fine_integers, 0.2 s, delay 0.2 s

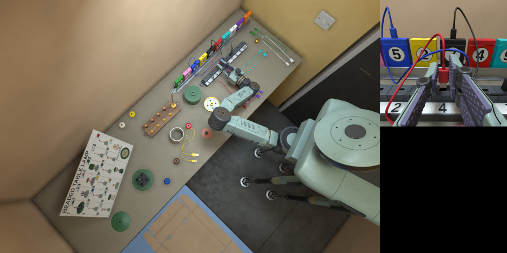R 731 -301 83, 96 -25 -9, -25 -97 0, 16. Base. Camera 564 418 1440, 10 -21 -97, -87 -49 1
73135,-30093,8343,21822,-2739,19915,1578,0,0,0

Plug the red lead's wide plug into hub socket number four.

73018,-30017,7567,21607,-2755,20077,891,2,-10,-2
